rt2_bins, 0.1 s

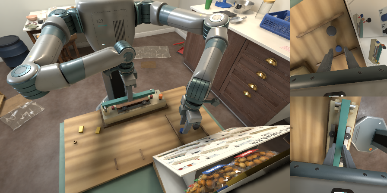R 476 -21 131, 0 0 -100, -100 0 0, 23. L 702 183 63, 0 0 -100, 96 -29 0, 40. Base. Camera 982 -131 688, -63 25 -73, 36 93 0

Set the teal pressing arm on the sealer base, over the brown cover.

0 128 128 126 128 128 128 255 128 128 128 128 128 128 176 128 128 128
